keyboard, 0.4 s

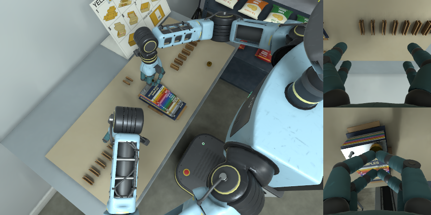R -40 720 450, 8 99 -9, 70 1 71, 0, tips 18 -10 129, 19 6 129, -19 7 129, -19 -6 129. L -149 655 206, -29 94 18, -55 -1 -84, 98, tips 19 57 131, 19 -57 131, -19 -57 132, -19 57 131. Base. Camera 1674, -1 91 41, 100 1 0

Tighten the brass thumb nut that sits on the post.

R> d4 r1 w14 q48 z9 thumb 0 -4 2 index 0 10 5 middle 0 8 4 ring 0 -9 4
